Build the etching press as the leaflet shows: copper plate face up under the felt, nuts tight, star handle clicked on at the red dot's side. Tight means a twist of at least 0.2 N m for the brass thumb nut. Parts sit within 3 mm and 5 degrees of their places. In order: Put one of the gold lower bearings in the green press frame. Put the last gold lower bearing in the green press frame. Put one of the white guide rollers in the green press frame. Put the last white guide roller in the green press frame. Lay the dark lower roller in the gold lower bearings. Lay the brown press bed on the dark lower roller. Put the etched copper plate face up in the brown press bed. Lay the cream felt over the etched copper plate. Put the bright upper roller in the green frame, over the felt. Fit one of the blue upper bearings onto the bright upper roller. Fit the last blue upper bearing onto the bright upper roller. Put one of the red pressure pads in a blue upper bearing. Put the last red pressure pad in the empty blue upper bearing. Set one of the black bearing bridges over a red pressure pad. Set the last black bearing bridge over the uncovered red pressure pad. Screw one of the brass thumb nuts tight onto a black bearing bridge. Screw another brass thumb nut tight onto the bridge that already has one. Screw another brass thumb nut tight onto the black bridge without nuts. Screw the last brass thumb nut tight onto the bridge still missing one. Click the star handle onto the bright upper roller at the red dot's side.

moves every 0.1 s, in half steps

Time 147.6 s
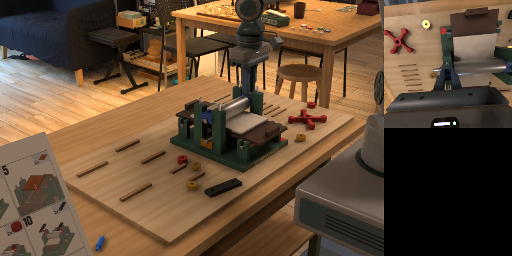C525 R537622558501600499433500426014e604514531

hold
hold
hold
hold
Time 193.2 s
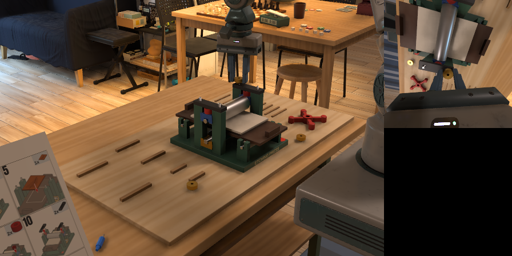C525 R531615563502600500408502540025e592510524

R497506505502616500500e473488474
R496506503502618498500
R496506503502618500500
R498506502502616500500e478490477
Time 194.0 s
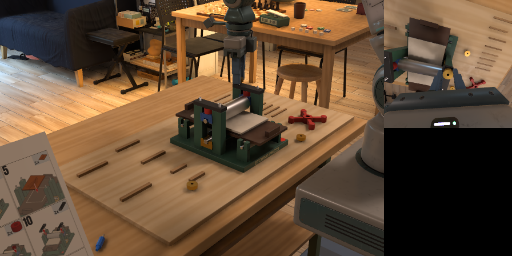C525 R531615564502600498540501592025e583507517

hold
hold
R498506500502500500513
hold
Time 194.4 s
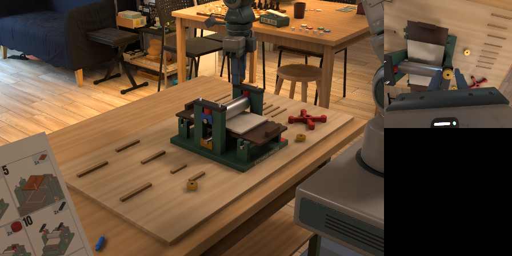C525 R531616564502600499545500589038e582507516

hold
R500502500500500500500
R500502500500476500500
R500502500498434500500
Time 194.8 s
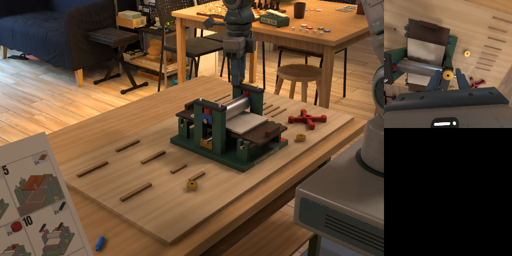C525 R531616564502600499535500594038e582507517

R500502500498398500500
R502500502498386500500
R500500500498384500500e529504517
R500502500498384502500
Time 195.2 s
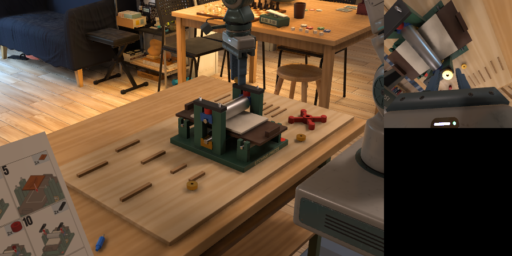C525 R531615564503600499468502595038e586508520

R500502502498384502500
R500502500498384500500
R500502498498384500500e530510523
R500502500498386500500
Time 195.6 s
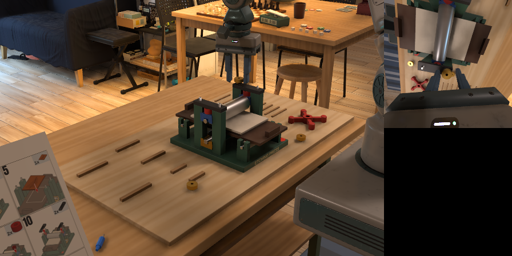C525 R531615564502600499406502533038e591510524

R502502502498386500500
R500500500498384500500e533516525
R500500498498384500500
R502502502498384502500
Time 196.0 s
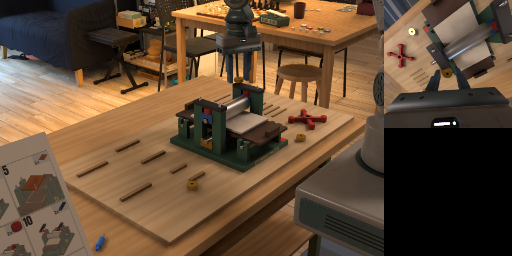C525 R531615564502600499411502455038e598513530

R500502500498384500500e533522529
R500502500498384500500
R500502500498386500500
R500502500498386500500e531528529
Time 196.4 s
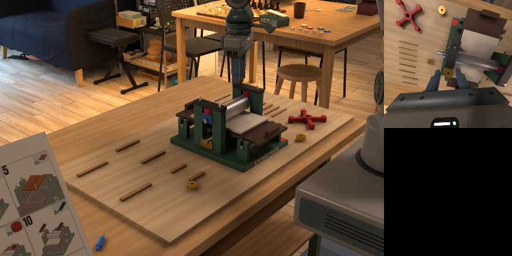C525 R531615564502600499470500405038e604519536

R500502500498384500500
R500502502498384502500
R500502500500384502500e529534527
R500502500500384502500
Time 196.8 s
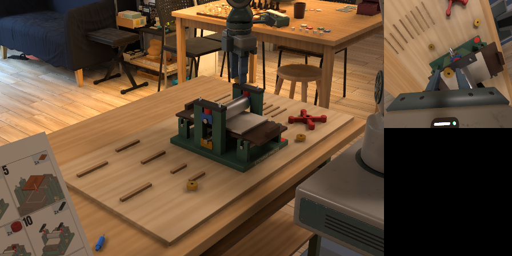C525 R531615564501600500549499413038e610526542

R500502500500384500500
R502502500498386500500e523538527
R500502498500384500500
R500502502500384500500e521542527
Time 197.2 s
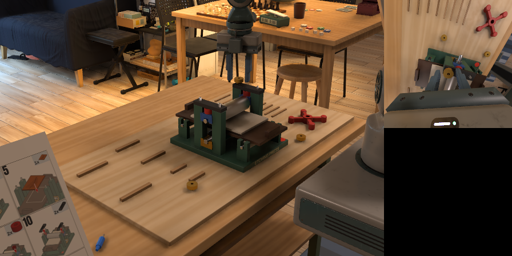C525 R531615564501600500597499474038e614534548

R500502500500408500500
R500502500498452500500
R500502500500486500500
hold
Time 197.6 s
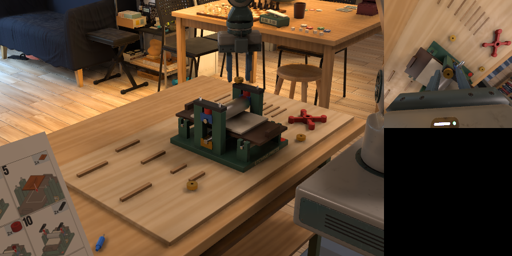C525 R531615564501600500600499506038e616539551

hold
R500502498500500500462
hold
R500502500
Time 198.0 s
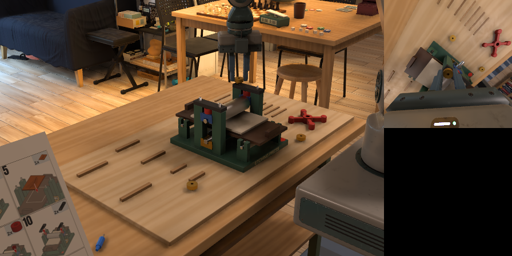C525 R531615564501600500600499506024e616538551

hold
R500502500500526500500
R500502500500572500500
R498502500500608500500e487458474
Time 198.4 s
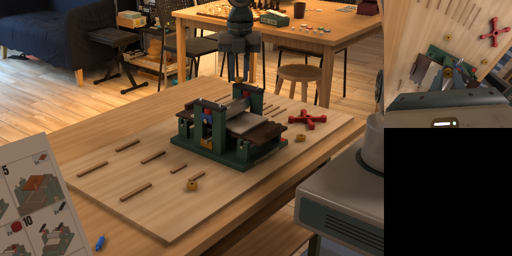C525 R531615564501600499599499485024e615536550

R498502500502622500500
R498502500502622500500e480454469
R496502501502624500500
R496502501500624500500
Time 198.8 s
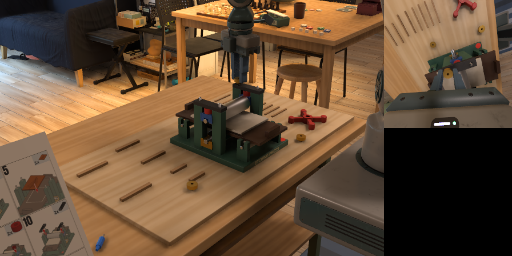C525 R531615564501600499545499411024e611527544

R496502501500624500500e473456462
R496502501502622500500
R494502503502622500500e472462464
R494502503502624500500
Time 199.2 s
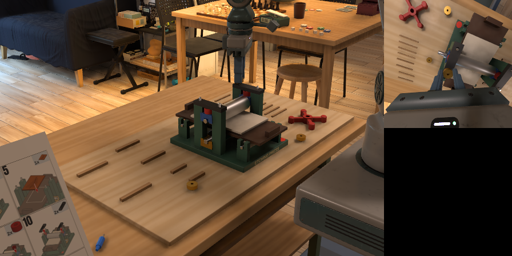C525 R531615564502600499462500407023e605519537

R494502503502624500500
R494502503502624500500e469468461
R494502503502622500500
R495502505502622500500
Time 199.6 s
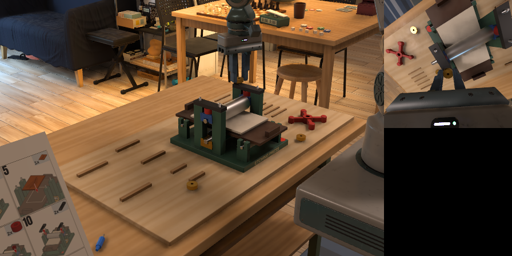C525 R531615563501600498405501468023e599514530

R495502505504624499500e470476465
R497502505504624499500
R497502505502624500500
R497502505502624500500
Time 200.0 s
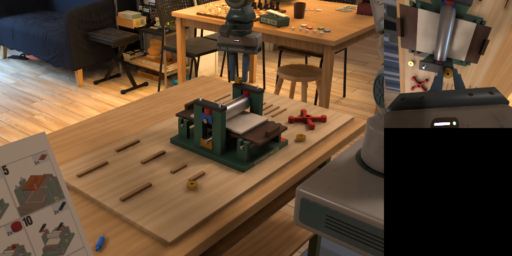C525 R531615563501600499409502541023e593510524

R497502505502624500500e473484472
R496502503502622500500
R496502503502622500500
R498502502502598498500
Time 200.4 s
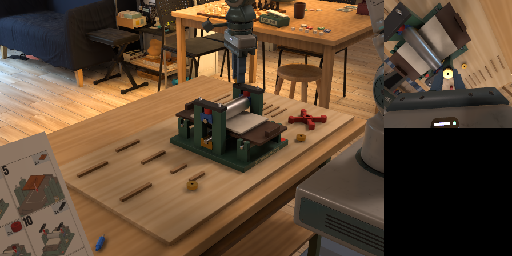C525 R531615564501600499481501598023e587507519

R498502502502554498500
hold
hold
hold
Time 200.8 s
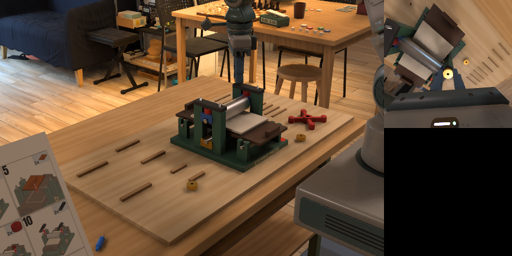C525 R531615564501600499495501600023e585507518

R498502502500498500515
hold
hold
hold
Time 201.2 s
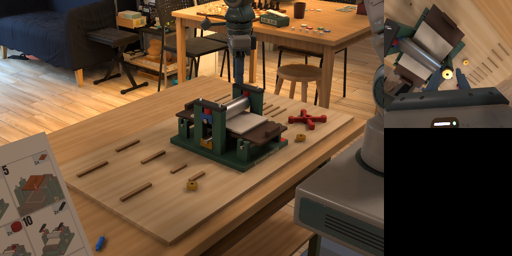C525 R531615564501600499495501600038e585507518

R500504500500474500500e513500502
R500504500500428500500
R502502500500392500500e529504517
R502500500500378500500
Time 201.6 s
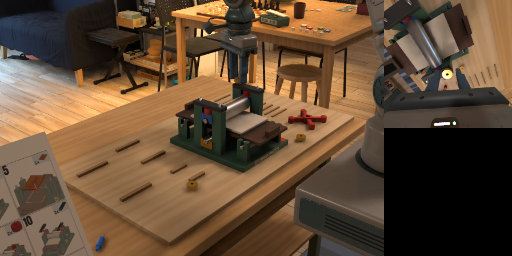C525 R531615564502600500445501584038e588508520

R500502500498378502500
R500504500498378500500e532512523
R500504500500378500500
R500502500500376500500
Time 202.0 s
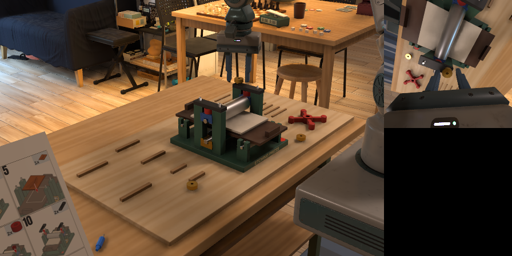C525 R531615564501600500401501514038e594510525

R500502500498376500500e533516529
R500502500498376500500
R502502502498378500500e536522532
R500502500500378500500
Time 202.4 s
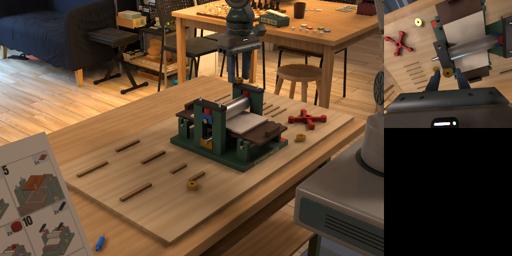C525 R531615564501600499425500434038e600514532

R500502500500378500500e536528532
R500504500500376500500
R502504500498376500500
R500502500498378500500e532534531
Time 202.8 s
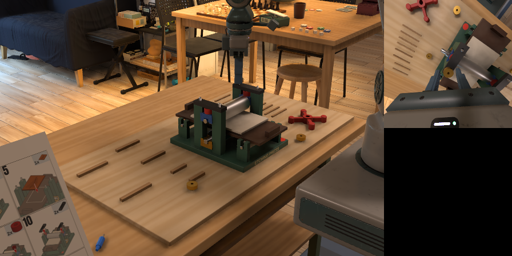C525 R531615564501600499501499400038e606521538

R500502500500378500500
R500502502500378500500e530540531
R500504500500376500500
R500504500498376500500
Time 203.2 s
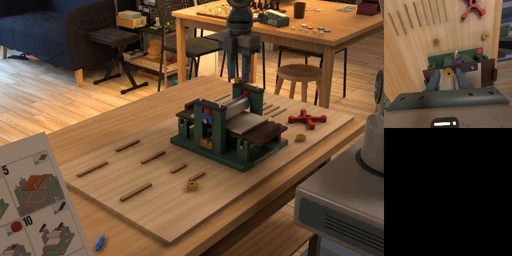C525 R531615564501600500568499427038e612529545

R502502500498376500500e523542528
R502502500500378500500
R502502500500404500500
R498502498500448500500e508518509
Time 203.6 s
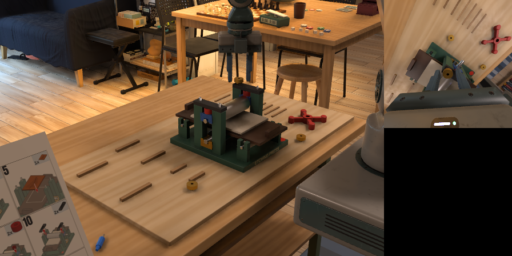C525 R531615564502600499600498503038e616537551

R498502500
hold
hold
R500502498500500500462
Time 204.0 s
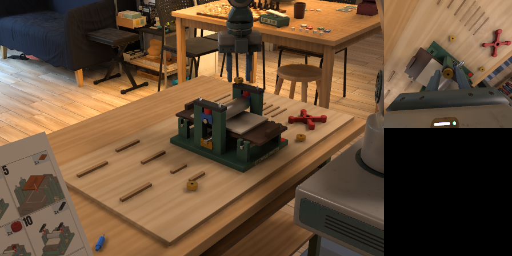C525 R531615564501600500600499506037e616539551

hold
hold
hold
R500502500500508500500
R500502500500548500500
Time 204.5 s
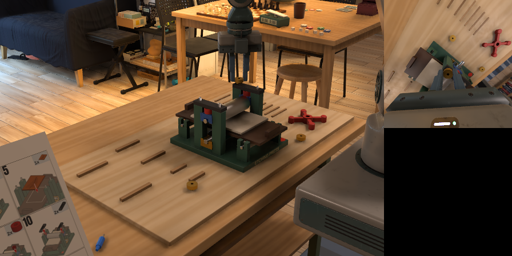C525 R531615564501600500600499506023e616539551

R500502500500592500500e490462477
R498502500500618500500
R498502500502622500500e480452469
R496502501502622500500
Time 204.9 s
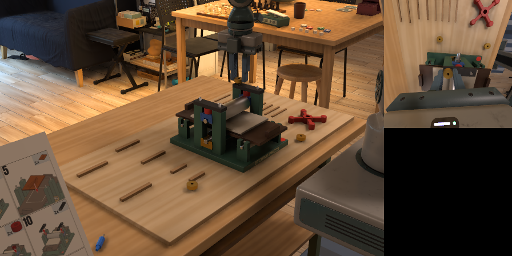C525 R531615564501600499578499437023e613531546

R496502501502624500500
R496502501502624500500e474454464
R494502501502624500500
R494502501502622500500
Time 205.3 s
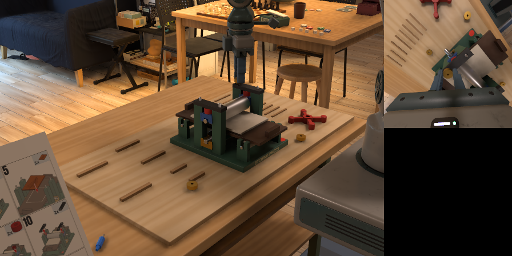C525 R532615564501600499504499400023e608522540

R494502503502622500500e469462463
R494502503502624500500
R494502503502624500500
R495504505502624500500e469468461
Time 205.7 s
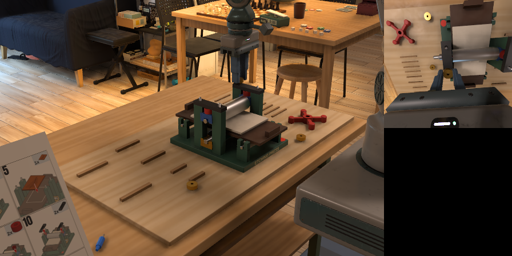C525 R531615563502600498427500432023e601515533

R495504505504624499500
R495504505504624499500e472476464
R495504505504622499500
R495504505502622500500
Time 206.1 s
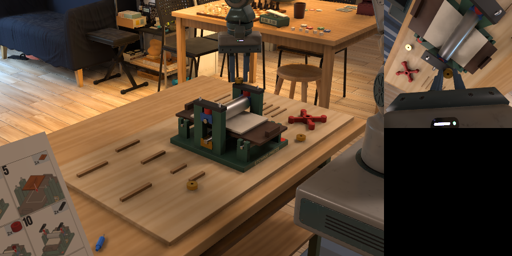C525 R531615563502600499400502500023e595511527

R497504505502624500500e470480469
R497504505502624500500
R499504504502624500500
R499504504502622498500e475488472
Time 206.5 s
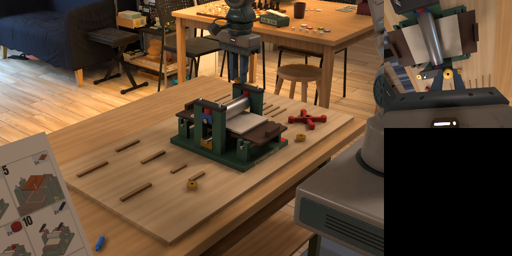C525 R531615563501600499443502582023e589508521

R499504504502616498500
R498504502502576498500
R498504502502532500500
hold
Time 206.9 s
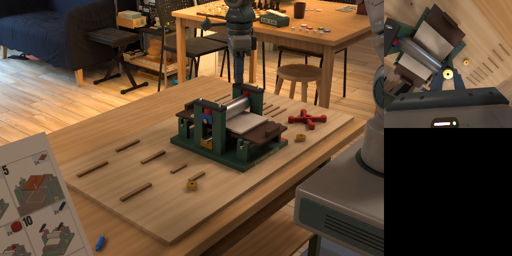C525 R531615564501600499495501600023e585507518

hold
R498504502502498500515
hold
hold
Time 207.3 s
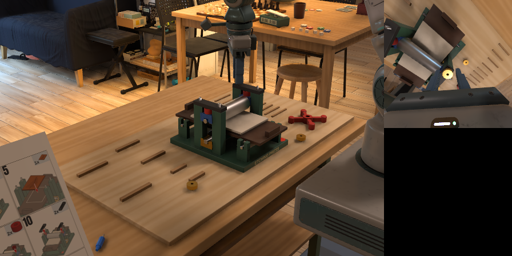C525 R531615564501600499495501600038e585507518

hold
R502502500500492500500
R502502500500452500500
R500502500500408500500e525504516
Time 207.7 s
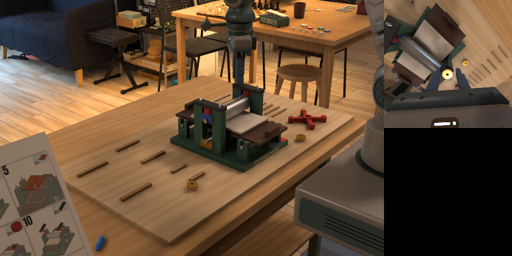C525 R531615564501600500483501599038e586507518

R500502500498382500500
R500502500498378500500
R500502500500378500500e530508521
R500502500500376500500
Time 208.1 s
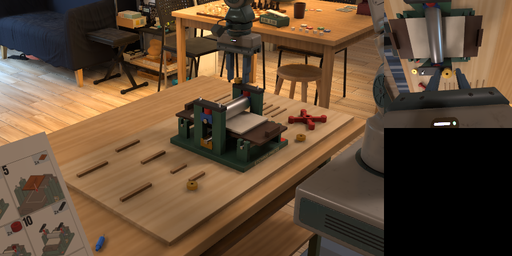C525 R531615564501600500416501554038e591509523

R502502502498376500500
R502504500498376500500e533516527
R500502500500378500500
R500502500500378500500e536522530
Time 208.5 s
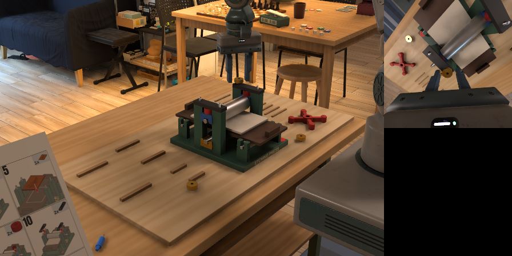C525 R531615564501600500404501471038e598513529

R500502500498378500500
R500504500498376500500
R500502500498376500500e534528531
R500502500500376500500
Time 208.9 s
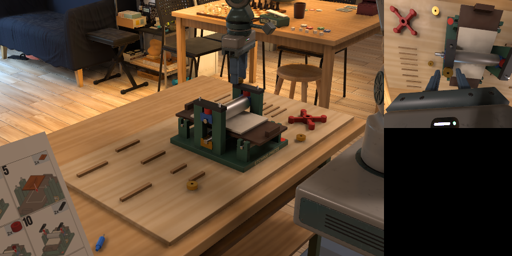C525 R531615564501600499450500414038e604518536

R502502500500378500500e534534533
R502504500500378500500
R500504500498378500500
R500504500498376500500e528542532
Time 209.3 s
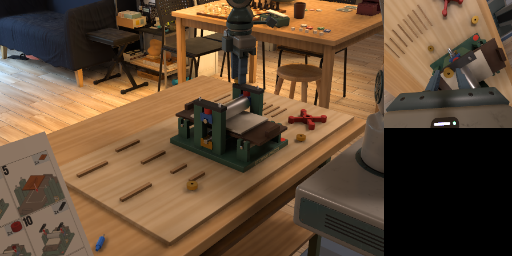C525 R531615564501600499542499409038e610526543

R500502500498376500500
R500502500500378500500e525544530
R500502500500378502500
R500504500500386502500
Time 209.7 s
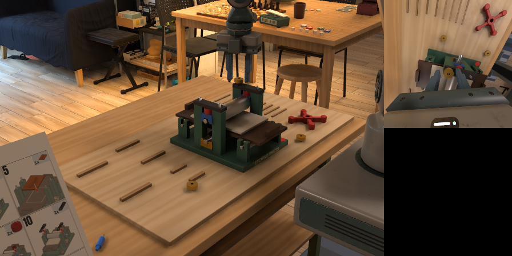C525 R531615564501600500596499472038e615535549

R500504500500424500500
hold
R498502498500494500500
hold
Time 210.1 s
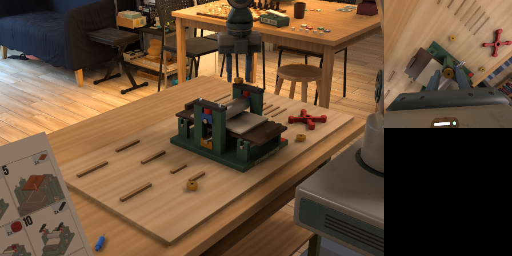C525 R531615564501600500600499506038e616538551

hold
R500502500500500500462
hold
hold
